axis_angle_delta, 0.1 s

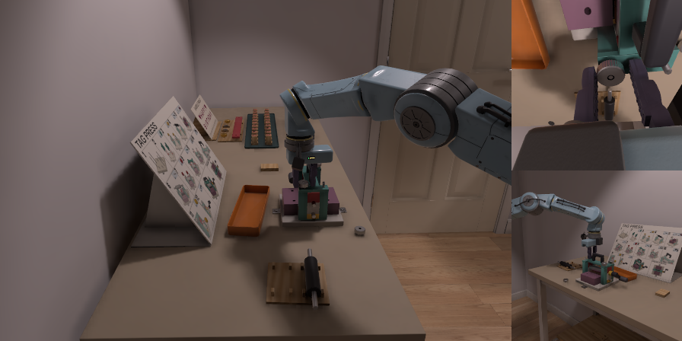R 765 51 121, 0 1 -100, -49 -87 -1, 30. Base. Camera 127 605 529, 76 -51 -41, -57 -82 -3

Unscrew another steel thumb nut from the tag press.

position: 0.4 -0.5 0.0; rotation: -0.01 0.02 -1.00 26.5
